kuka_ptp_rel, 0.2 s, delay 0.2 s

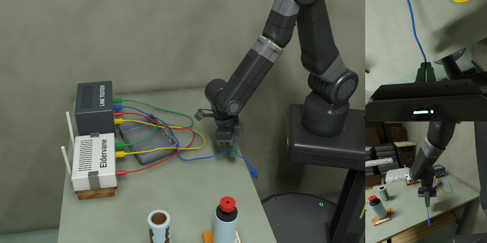R joints -40 38 103 14 50 -142, 357 217 71, -25 3 -97, -14 -99 0, 3. Torso joints 481. Base. Camera 345 1195 939, 14 -78 -61, -98 -18 0

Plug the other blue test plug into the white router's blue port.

PTP_REL {A1 -1.53, A2 2.07, A3 -4.55, A4 1.87, A5 0.88, A6 6.88}
GRIP(0.0)
